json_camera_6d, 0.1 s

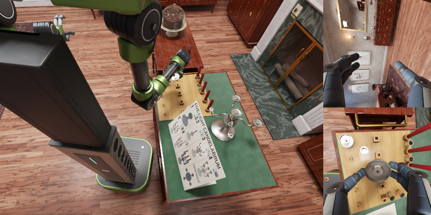R 91 -216 1150, 18 25 95, 97 -18 -14, 49, tips 0 -32 145, 12 34 146, -12 33 147. L -573 -482 976, -12 -73 67, -1 67 74, 80, tips 0 49 146, 12 -48 147, -12 -48 147. Base. Camera 1817, 2 -53 -85
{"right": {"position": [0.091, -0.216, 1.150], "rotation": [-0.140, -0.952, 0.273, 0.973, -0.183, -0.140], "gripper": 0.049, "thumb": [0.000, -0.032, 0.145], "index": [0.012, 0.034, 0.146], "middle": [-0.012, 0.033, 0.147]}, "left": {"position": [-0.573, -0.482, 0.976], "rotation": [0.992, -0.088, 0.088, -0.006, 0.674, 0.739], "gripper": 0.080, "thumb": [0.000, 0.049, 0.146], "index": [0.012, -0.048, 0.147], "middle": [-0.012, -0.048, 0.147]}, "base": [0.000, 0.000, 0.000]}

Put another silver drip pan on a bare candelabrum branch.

{"right": {"position": [0.143, -0.212, 1.101], "rotation": [-0.330, -0.908, 0.256, 0.891, -0.390, -0.231], "gripper": 0.034, "thumb": [0.000, -0.013, 0.140], "index": [0.012, 0.017, 0.143], "middle": [-0.012, 0.017, 0.143]}, "left": {"position": [-0.574, -0.481, 0.976], "rotation": [0.992, -0.089, 0.088, -0.005, 0.673, 0.739], "gripper": 0.080, "thumb": [0.000, 0.049, 0.146], "index": [0.012, -0.048, 0.146], "middle": [-0.012, -0.048, 0.146]}, "base": [0.000, 0.000, 0.000]}
